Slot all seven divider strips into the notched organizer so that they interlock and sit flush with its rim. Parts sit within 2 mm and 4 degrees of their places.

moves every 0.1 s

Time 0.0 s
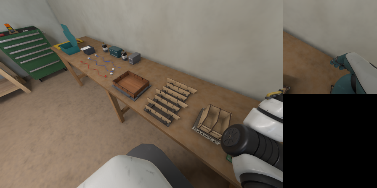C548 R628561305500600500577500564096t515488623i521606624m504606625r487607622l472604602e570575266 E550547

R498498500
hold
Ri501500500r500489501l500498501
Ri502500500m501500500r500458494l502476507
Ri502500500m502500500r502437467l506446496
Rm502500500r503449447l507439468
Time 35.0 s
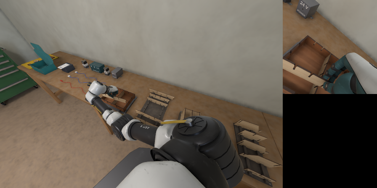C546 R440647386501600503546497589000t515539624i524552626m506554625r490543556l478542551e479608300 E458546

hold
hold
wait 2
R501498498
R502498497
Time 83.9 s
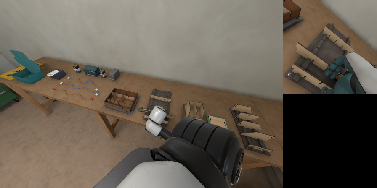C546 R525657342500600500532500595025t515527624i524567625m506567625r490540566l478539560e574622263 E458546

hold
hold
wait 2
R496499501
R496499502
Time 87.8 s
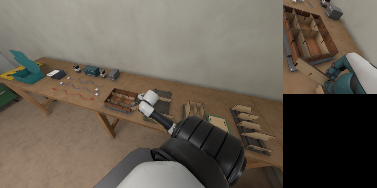C546 R498648363500600502460498592000t515540624i523554625m507554625r490543556l478542551e562625286 E458546

R470498521500480501500
R470498521501479501500
R470498521501479501500
R470499521501479501500
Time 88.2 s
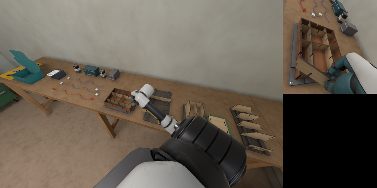C546 R486648372499600503436497577000t515540624i523554625m507554625r490543556l478542551e552626295 E458546

R471498521501479501500
R471498521501480501500
R471498521501480501500
R472498520501479501500
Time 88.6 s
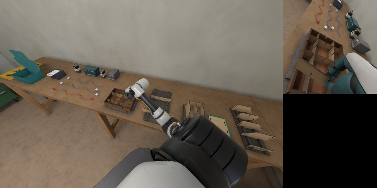C546 R475648381497600503417496555000t515540624i523554625m507554625r490543556l478542551e540624305 E458546

R475499517501480501500
R480500514500483500500
R487501509500487500500
R494502504501492500500t501514495i499493498m499492496
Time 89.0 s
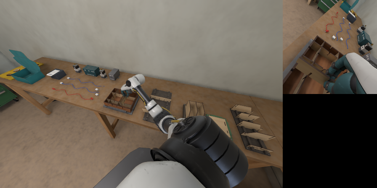C546 R467649387496600502407496535000t515540624i523554625m507554625r490543556l478542551e530619313 E458546

R498503500
R500502498
R500501498
hold
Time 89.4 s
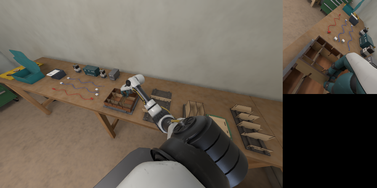C546 R466650388496600503405495531000t515540624i523554626m506554625r490543556l478542551e529619313 E458546

hold
hold
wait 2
R501497498
R502497497
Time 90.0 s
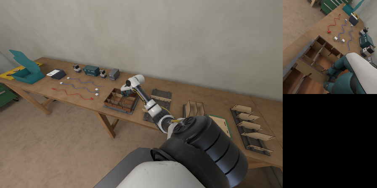C546 R466650387496600503405495531000t515540624i523554626m506554625r490543556l478542551e529619313 E458546

hold
hold
hold
R501500500499500502500
R501503500498500504500
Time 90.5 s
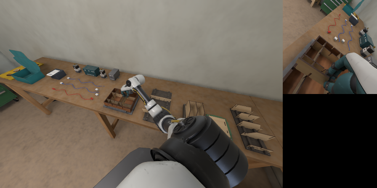C546 R467650387495600502405495531000t515540624i523554626m506554625r490543556l478542551e530619313 E458546

R502506500
R501507499
R500507498
R499507498
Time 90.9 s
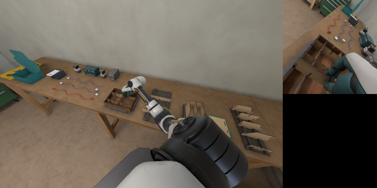C546 R467653387493600501405493531000t515540624i523554626m506554625r490543556l478542551e531620312 E458546

R499507499
R500508499
R501508499
R500506498
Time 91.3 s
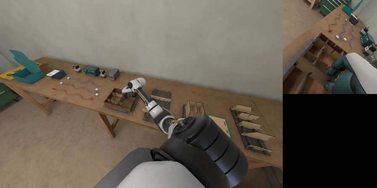C546 R467657388493600501405493531000t515540624i523554626m506554625r490543556l478542551e531620312 E458546

hold
hold
hold
R500499499
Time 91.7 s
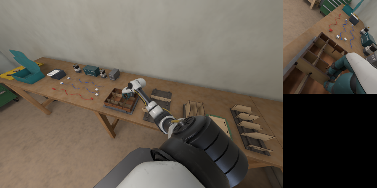C546 R467658388493600501405493531000t515540624i523554626m506554625r490543556l478542551e531620312 E458546

R500497499501500499500
R500496499502500499500
R499496498503501499500
hold
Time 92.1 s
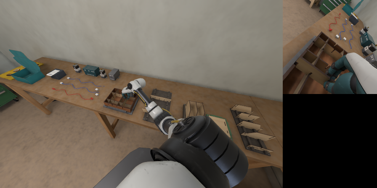C546 R467657387494600504405493531000t515540624i523554626m506554625r490543556l478542551e531621311 E458546

R500497498501500500500
hold
hold
hold
R500500499501500500500
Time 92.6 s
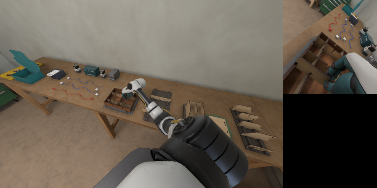C546 R467657387494600504405493531000t515540624i523554626m506554625r490543556l478542551e531621311 E458546

R499501499502500499500
R500503498
R500503498
R500503499
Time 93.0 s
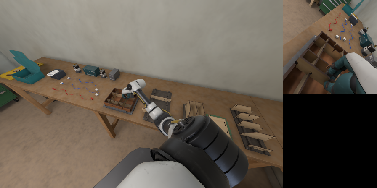C546 R467658388494600506405493531000t515540624i523554626m506554625r490543556l478542551e531621310 E458546

hold
hold
hold
R500502498501500500500
R499503497502500499500
